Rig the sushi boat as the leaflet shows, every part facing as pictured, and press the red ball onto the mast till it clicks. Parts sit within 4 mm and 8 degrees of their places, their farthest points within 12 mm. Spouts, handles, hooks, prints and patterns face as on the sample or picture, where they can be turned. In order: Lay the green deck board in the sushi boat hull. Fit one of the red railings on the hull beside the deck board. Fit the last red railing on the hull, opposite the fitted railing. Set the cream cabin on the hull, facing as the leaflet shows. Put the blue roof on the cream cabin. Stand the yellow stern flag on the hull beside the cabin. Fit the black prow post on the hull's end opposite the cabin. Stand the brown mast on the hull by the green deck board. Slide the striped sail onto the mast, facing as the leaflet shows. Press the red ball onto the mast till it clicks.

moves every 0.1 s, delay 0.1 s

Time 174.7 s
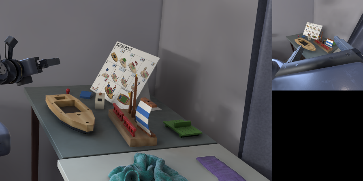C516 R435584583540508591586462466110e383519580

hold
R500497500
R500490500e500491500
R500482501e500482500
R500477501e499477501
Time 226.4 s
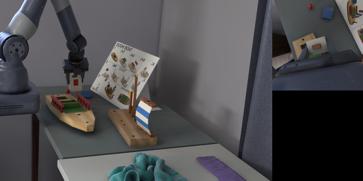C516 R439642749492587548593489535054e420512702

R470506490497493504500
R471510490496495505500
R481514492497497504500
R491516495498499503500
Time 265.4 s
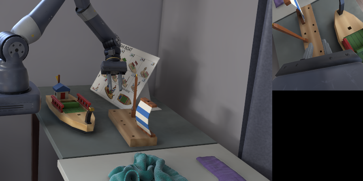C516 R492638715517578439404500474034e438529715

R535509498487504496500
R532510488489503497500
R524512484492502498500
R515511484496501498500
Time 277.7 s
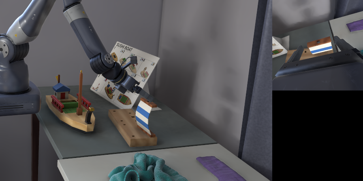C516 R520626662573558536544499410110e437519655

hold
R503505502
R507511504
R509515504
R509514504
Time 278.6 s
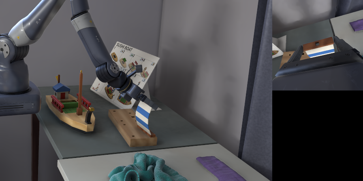C516 R526635665572559536545500411103e445525655

R500500501500500500460
R500500500500500500490
R500501500500500500490
R499500500500500500490
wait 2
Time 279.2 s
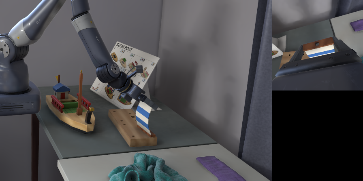C516 R526635665573558536545500411099e446526655

R500492500
R499482500
R496471501500498500500
R493465503500495499500
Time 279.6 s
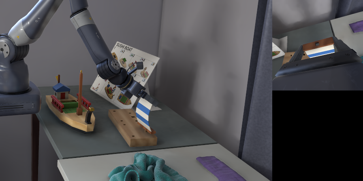C516 R526630665572559536545500411099e443524656

R489466506500490499500
R484470508500486500500
R480474509501483500500
R477475509500482500500
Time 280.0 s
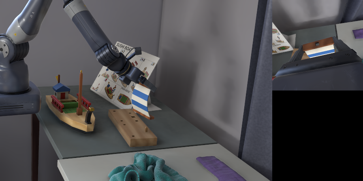C516 R520616668566558548559499419099e434516657

R475476509500482500500
R474476510500481500500
R474478511501481500500
R473479511501481500500
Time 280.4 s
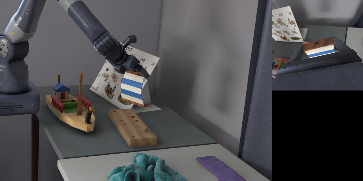C516 R510606672550559563579499439099e426511657

R472479510500482500500
R472480510500482500500
R471480510500481500500
R471481510500481500500
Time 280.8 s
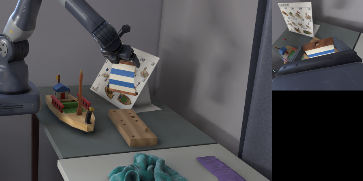C516 R497598676531559575593499462099e421509658

R471482510500482500500
R471482510501481500500
R470482509501481500500
R470483509500481500500
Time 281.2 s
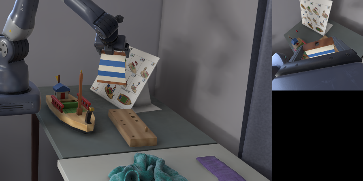C516 R485590680509559580599499489099e417506660

R469484509500482500500
R470484509500482500500
R470485509501482500500
R469486509500481500500
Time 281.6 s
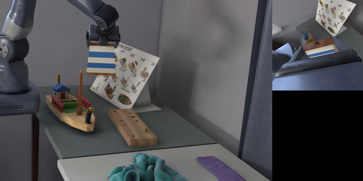C516 R472583684488560579599499516099e412504663

R469487508500482500500
R470488508500484500500
R472491508500487500500
R475496507500491501500
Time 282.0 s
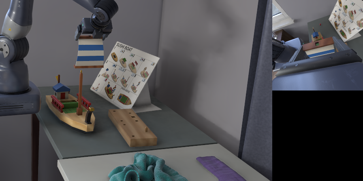C516 R459578688468560574591499540099e407503666

R483504504500495501500
R491510502
R497508501500499500500
hold
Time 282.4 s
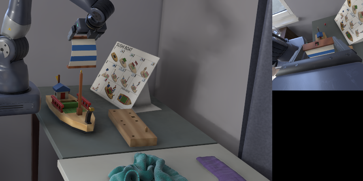C516 R452580690463559571589500546099e404502668

hold
hold
R500501500
R500503500
R500505499
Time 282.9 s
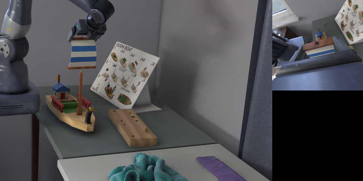C516 R452581690463560571588500547099e405502668

R500505499
R500505500
R500505500
R500505500
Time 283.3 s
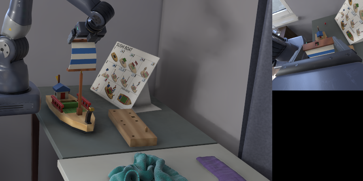C516 R453583690463560571588500547099e406502668

R500505500
R499505500
R499505500
R500505499
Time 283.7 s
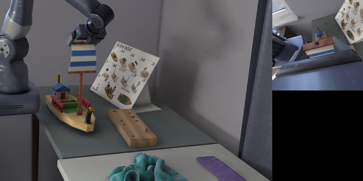C516 R452585690462560571588500547099e407503667

R500505499
R500503500
hold
R500500500
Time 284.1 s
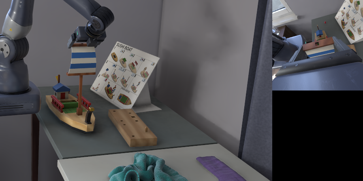C516 R453587690463560571588500547099e409503667

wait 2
R499508500
R499517501
R499525501
R499531501
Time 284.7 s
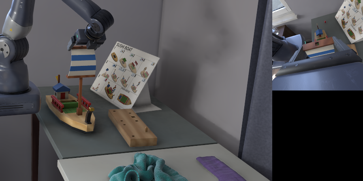C516 R452592690463559571588500547099e413504666

R499534500
R499534500
R500529500
R500524500
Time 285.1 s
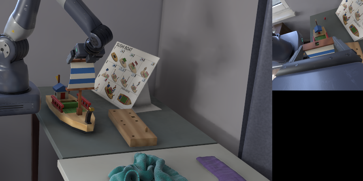C516 R452605690462559571588500547099e420507664

R500520499
R500519499
R500519500
R499520500
